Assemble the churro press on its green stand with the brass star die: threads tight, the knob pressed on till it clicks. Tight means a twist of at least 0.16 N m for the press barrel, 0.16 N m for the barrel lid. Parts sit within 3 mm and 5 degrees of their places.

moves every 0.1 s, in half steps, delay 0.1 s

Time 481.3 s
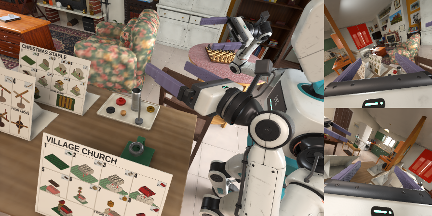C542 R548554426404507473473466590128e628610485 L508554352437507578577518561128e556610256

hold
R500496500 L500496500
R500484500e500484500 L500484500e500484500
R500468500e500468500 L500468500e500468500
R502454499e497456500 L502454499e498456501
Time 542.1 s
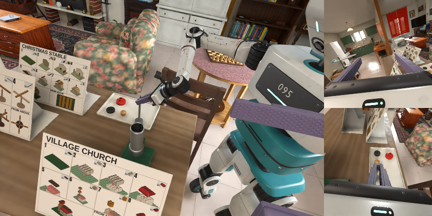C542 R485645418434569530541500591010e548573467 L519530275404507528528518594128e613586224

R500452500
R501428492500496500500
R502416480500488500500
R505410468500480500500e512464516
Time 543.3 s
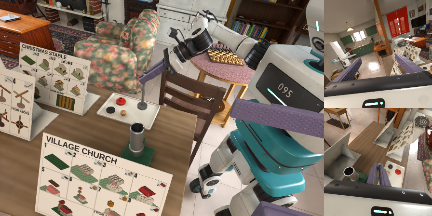C542 R489592393428569492489500599010e554554472 L519530275404507528528518594128e613586224

R507444464500478500500
R505456471498482501500
R503466478498486501500
R502478486500490500500
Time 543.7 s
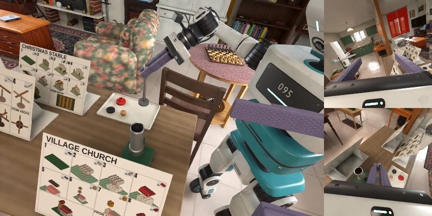C542 R490583388429569483477500597010e554552471 L519530275404507528528518594128e613586224

R501490494500496500500
hold
hold
R500500497
R498502474e483484478
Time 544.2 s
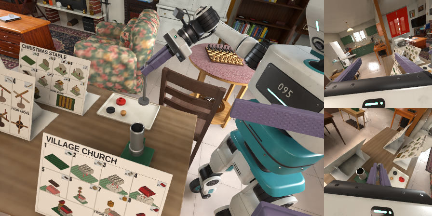C542 R490582387430569482475500597010e554551471 L519530275404507528528518594128e613586224

R495504448
R493504432
R492504428
R493504429
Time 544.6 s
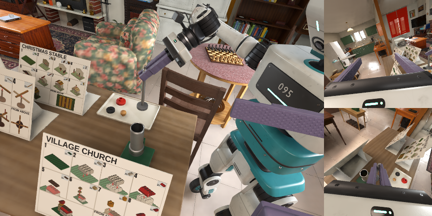C542 R489583375430569482476500597010e544547459 L519530275404507527528518594128e613586224

R493504432
R493506439
R495510448
R497518470
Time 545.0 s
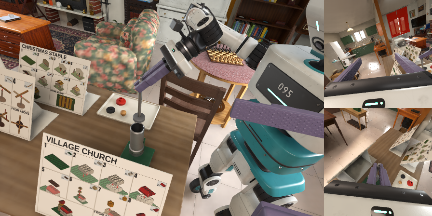C542 R487584361430569482476500597010e537546447 L519530275404507527528518594128e613586224

R499522488e495502491
R502520499
R502514499
R500508500
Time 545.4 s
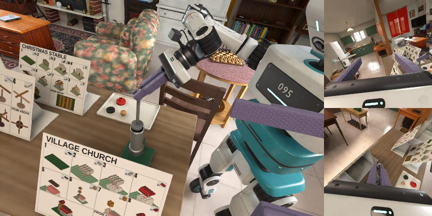C542 R487589359429569482475500597010e537547446 L519530275404507528528518594128e613586224

hold
hold
hold
R500504503
R500506503
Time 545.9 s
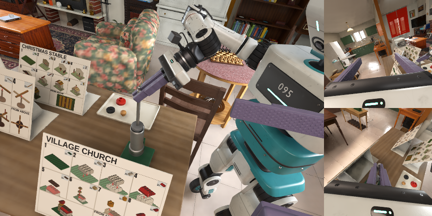C542 R487590359429569482475500597010e537547446 L519530275404507528528518594128e613586224

R500508500
R500508500
R500508500
R500508500
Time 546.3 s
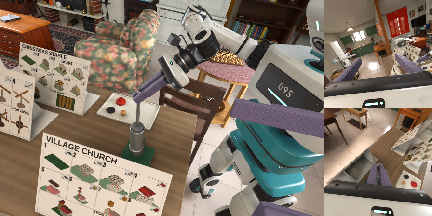C542 R487591359430569482475500597010e536548446 L519530275404507528528518594128e613586224

R500504500
hold
R500500500
hold
R500504500
R500526500
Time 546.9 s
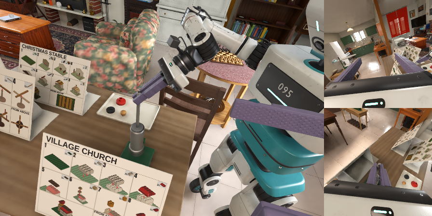C542 R487592359430569482475500597010e536549446 L519530275404507528528518594128e613586224

R500552500
R500566500
R500568500
R500568500e495528496
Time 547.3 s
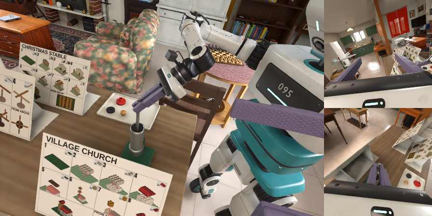C542 R487605359429568482476500597010e535555446 L519530275404507528528518594128e613586224

R499562498e495526494
R499552498e496520495
R500542500e498520497
R500526500
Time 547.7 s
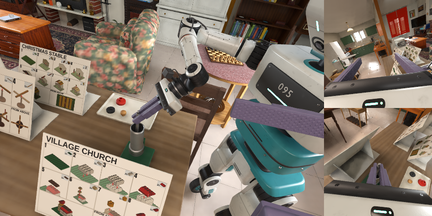C542 R487617359429569482475500597010e534560445 L519530275404507528528518594128e613586224

R500518500
R500512500
R500510500
R500506500
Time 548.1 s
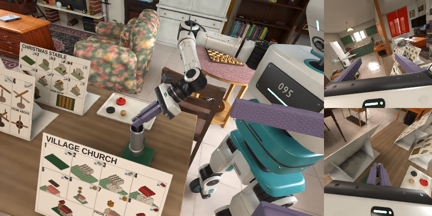C542 R487620359430569482475500597010e534562445 L519530275404507528528518594128e614586224

hold
hold
R500500500500500500538
hold
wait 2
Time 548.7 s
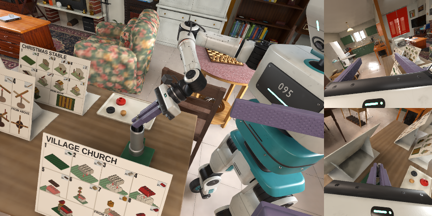C542 R487621359430569482475500597029e534562445 L519530275404507528528518594128e614586224

hold
hold
R510486503
R529462508
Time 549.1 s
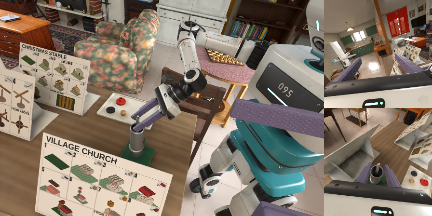C542 R487620359430569482475500597048e534562445 L519530275404507528528518594128e614586224

R540436512501504502500
R538416513501508502500e505450496
R516420531501514502500
R482442565501522502500
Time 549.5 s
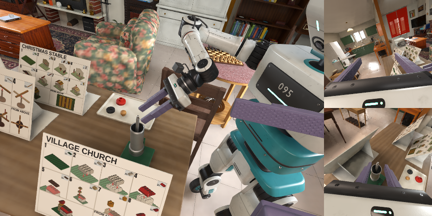C542 R494605362428568485479500598048e536553447 L519530275404507528528518594128e613586224

R460468592501524502500
R453486602501522502500
R453496602501520502500e539504563
R453500602501520502500
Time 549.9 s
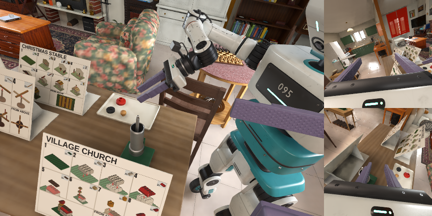C542 R486599382426567497496499600048e543553460 L519530275404507528528518594128e613586224

R453498602501520502500
R453500605502522503500
R452500604501522504500
R455500601500520503500e534508534
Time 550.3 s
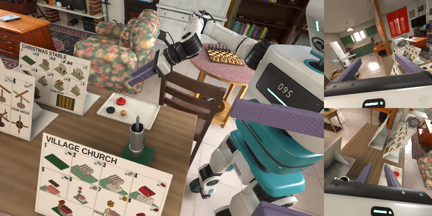C542 R476599404425566510511498599048e551557470 L519530275404507528528518594128e613586224

R456498603501520502500e533506533
R456498603502522503500e527504525
R454500604502522503500
R453500602501520504500
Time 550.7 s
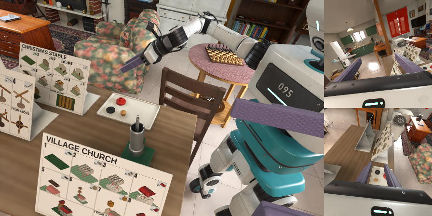C542 R466599427427565522527498596048e558558476 L519530275404507528528518594128e613586224

R458514599500522503500
R463538590500526503500
R472564568502526503500
R485590539502524503500
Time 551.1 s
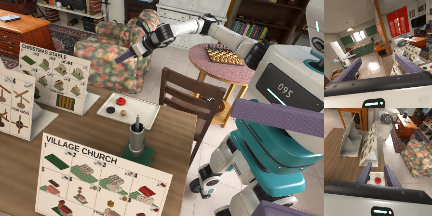C542 R458605448431563534544499590048e558561476 L519530275404507528528518594128e613586224

R496604518501524504500e468524475
R501608507501522504500e465526469
R502608503502520503500e462530464
R504610502501520502500
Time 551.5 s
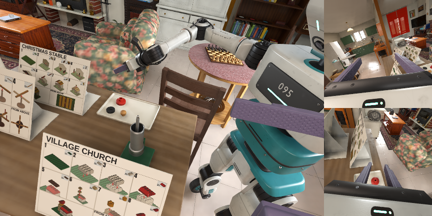C542 R456627452436561547558499581048e551567470 L519530275404507527528518594128e613586224

R502606503500520503500
R502600503500518503500
R504590502501516502500
R503576500500514500500
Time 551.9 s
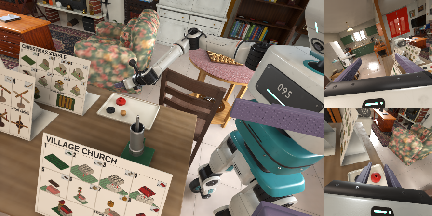C542 R457650453443560556570499572048e544578460 L519530275404507528528518594128e613586224

R503560500498512501500
R503546500498508501500
R501530502500504500500
R500512500500502500500
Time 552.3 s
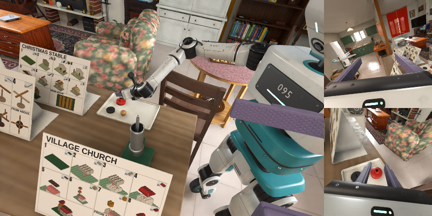C542 R458662453447559561575500566048e541584455 L519530275404507528528518594128e613586224

hold
hold
R500500500
R498512504
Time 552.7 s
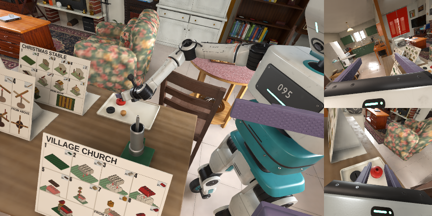C542 R457663453447559561576500565048e541584455 L519530275404507528528518594128e613586224

R492532509
R490542510
R492538509e495514481
R493526508
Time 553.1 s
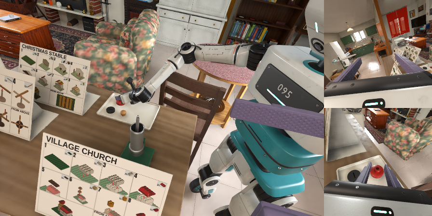C542 R456671455448559561576500565048e540587451 L518530275404507528528518594128e613586224

R495518504
R498512504
hold
hold
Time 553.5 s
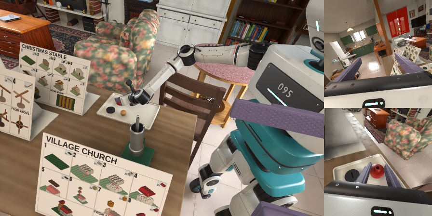C542 R455673456447559561576500565048e540589450 L519530275404507528528518594128e613586224

hold
R500500500500500500460
R500500500500500500460
R500500500500500500460
R500500500500500500460
hold
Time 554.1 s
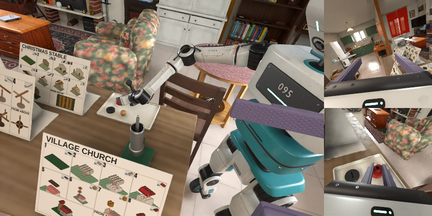C542 R455673456447559561576500565024e540589450 L519530275404507528528518594128e613586224

hold
R500484500
R500452497
R506426485500496500500
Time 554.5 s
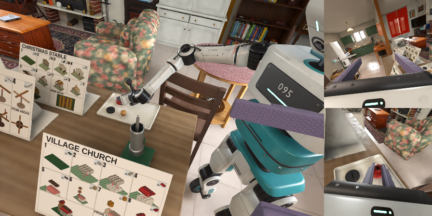C542 R455669456447559561576500566024e541586452 L518530275404507528528518594128e613586224

R519418465500490500500
R528424445500484500500
R536434429502482499500
R540440421502480499500e503468513
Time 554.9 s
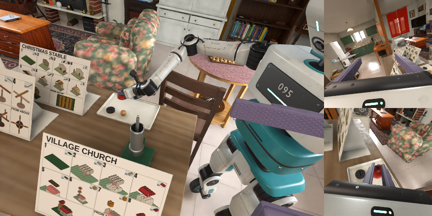C542 R461652445441560554568500573024e543578460 L519530275404507528528518594128e613586224

R543444418500478500500
R544446417500478500500
R544448417500478500500
R543448416500478500500
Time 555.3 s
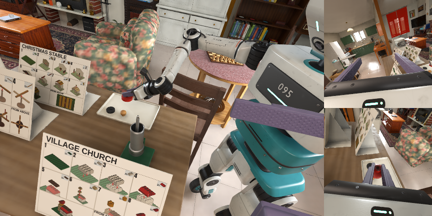C542 R470640427433560544554500584024e544573462 L519530275404507528528518594128e613586224

R543446416500478500500e489480486
R543446416502478499500e485480481
R543446416502478499500e483478478
R543446416500478500500
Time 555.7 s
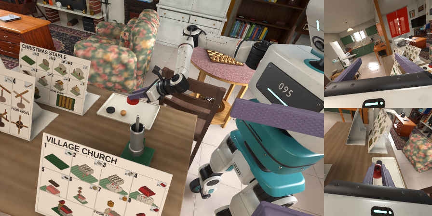C542 R480628408426560532539500592024e541569458 L519530275404507528528518594128e614586224

R543446416500478500500
R544448417500476500500
R544446417500476500500
R546446416500478500500e476458450
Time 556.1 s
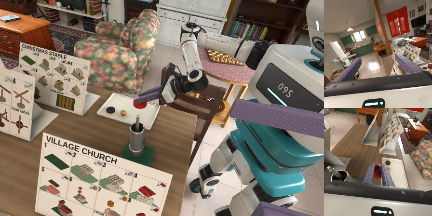C542 R490616390422560518522500597024e537565452 L519530275404507528528518594128e614586224

R545446414500478500500e477440444
R543448418500478500500e484436447
R542452424500480500500e488444449
R538456432500482500500e492456453
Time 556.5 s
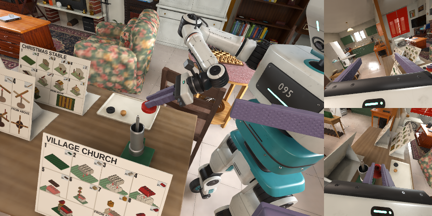C542 R499605372420559505506500600024e533552439 L519530275404507527528518594128e614586224

R531462443500484500500e495470464
R524472453499486498500e498480474
R520478464499490498500
R513484477500494500500
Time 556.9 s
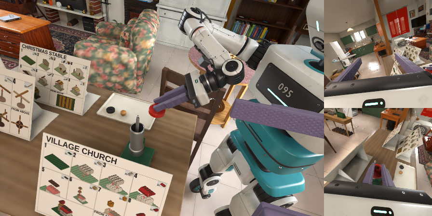C542 R505598361420560497496500600024e532547433 L519530275404507527528518594128e614585224

hold
hold
R500500500
hold
R486500498
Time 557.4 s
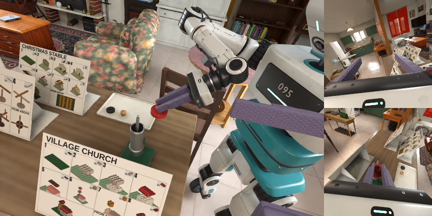C542 R506598360420560496495500600024e532546431 L519530275404507528528518594128e614585224

R460502498
R442504500
R436506499
R442510497
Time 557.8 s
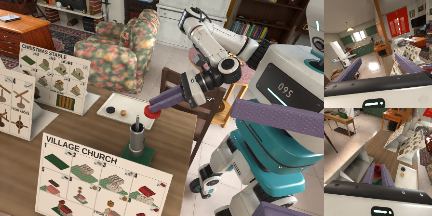C542 R495598360420560497496500600024e532548435 L519530275404507528528518594128e614586224

R455518497
R472522499
R488524501
R499522498498500501500e499504498
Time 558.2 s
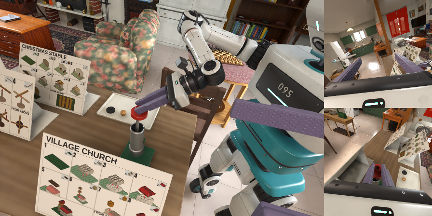C542 R488602360420560497495500600024e532552436 L519530275404507528528518594128e614585224

R502516499e499502498
R500510500
hold
R500500500
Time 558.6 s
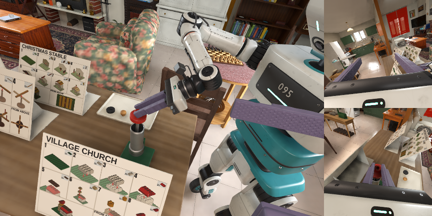C542 R488606359420559496495500600024e532552435 L519530275404507528528518594128e614585224

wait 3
R500500500
R500504500
R502508499
R502510499
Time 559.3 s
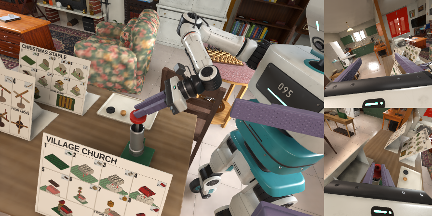C542 R488606359420559496496500600024e531553435 L519530275404507528528518594128e614586224

R500512500
R500512500
R501512502
R501510502
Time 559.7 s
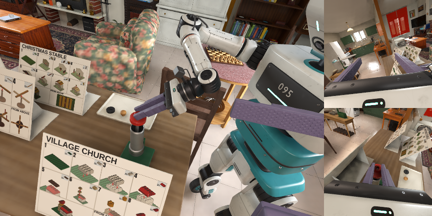C542 R488609359420559496496500600024e531554435 L519530275404507528528518594128e614585224

R500510500
R500510500
R500510500
R500510500
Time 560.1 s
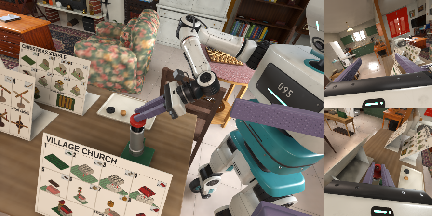C542 R488611359420559496495500600024e531555435 L519530275404507528528518594128e614585224

R500510500
R500510500
R500510500
R500510500
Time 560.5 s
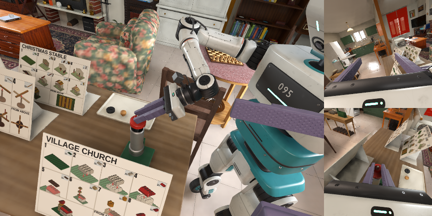C542 R488613359420559496495500600024e531557435 L519530275404507528528518594128e614585224

R500510500
R500512500
R500512500
R500510500
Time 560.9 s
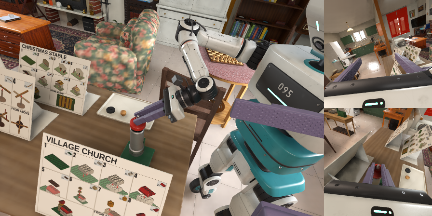C542 R488616359420559496495500600024e530558434 L519530275404507528528518594128e614585224

R500508500
R500510500
R500510500
R500510500
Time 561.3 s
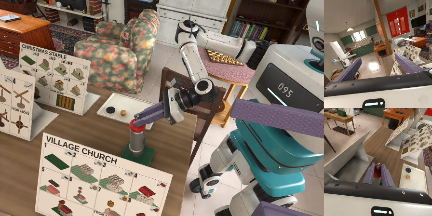C542 R488618359420559496495500600024e530560434 L519530275404507528528518594128e614585224

R501510502
hold
R500502500
R501500502502500499500
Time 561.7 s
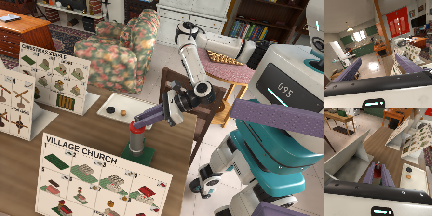C542 R488619359420559496495500600024e530560434 L519530275404507528528518594128e614585224

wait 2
R501502502500500500540
R501502502500500500540
R501502502502500499540
R501502502502500499540
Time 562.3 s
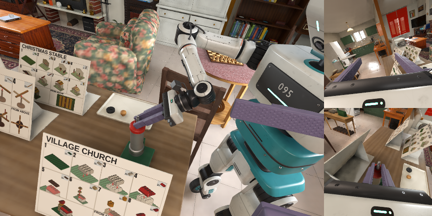C542 R488619359420559496495500600024e530560434 L519530275404507528528518594128e614585224

R501502502500500500540
R500498500500500500533
hold
R499498498
